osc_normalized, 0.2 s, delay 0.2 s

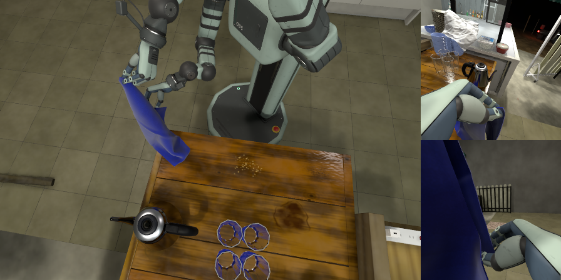R 518 -62 794, 71 43 -56, 61 -77 18, 12, tips 13 26 104, 17 51 105, 4 50 105, -10 49 102. L 546 -10 1056, 76 -35 -55, -25 -94 25, 0, tips 11 -32 106, 14 -43 106, 5 -38 53, -8 -36 47. Camera 572 418 1548, -20 -30 -93, -81 59 -2

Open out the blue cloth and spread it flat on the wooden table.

[0.000, 0.000, 0.000, 0.000, 0.000, 0.000, 1.00, 0.000, 0.012, 0.000, 0.000, -0.021, 0.000, 0.000, -0.019, 0.000, 0.000, -0.024, 0.001, 0.000, 0.000, 0.000, 0.000, 0.000, 0.000, 0.99, 0.000, 0.000, 0.000, 0.000, 0.000, 0.000, 0.000, 0.000, 0.000, 0.000, 0.000, 0.000]
